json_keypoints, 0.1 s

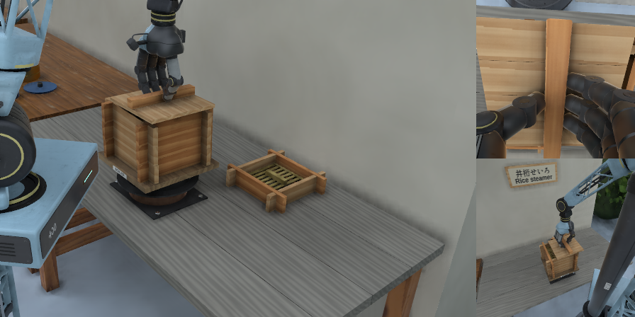R 275 463 337, -2 1 -100, -72 70 3, 20, tips 0 -24 175, 30 20 178, 0 20 178, -30 20 178. Base. Camera 536 -851 847, -3 89 -46, 100 7 6
{"arm": {"points": [277.3, 461.2, 457.2, 289.1, 448.9, 336.7, 260.3, 476.9, 337.8], "thumb": [0.0, -23.7, 175.4], "index": [30.3, 19.9, 178.0], "middle": [0.0, 19.8, 178.2], "ring": [-30.3, 19.9, 177.7]}, "base": [0.0, 0.0, 0.000]}

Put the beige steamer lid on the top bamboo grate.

{"arm": {"points": [267.6, 483.5, 453.0, 273.8, 477.1, 332.6, 255.4, 495.0, 333.5], "thumb": [0.0, -4.2, 167.3], "index": [30.3, 9.1, 174.5], "middle": [0.0, 8.4, 174.5], "ring": [-30.3, 9.1, 173.8]}, "base": [0.2, 0.0, 0.000]}
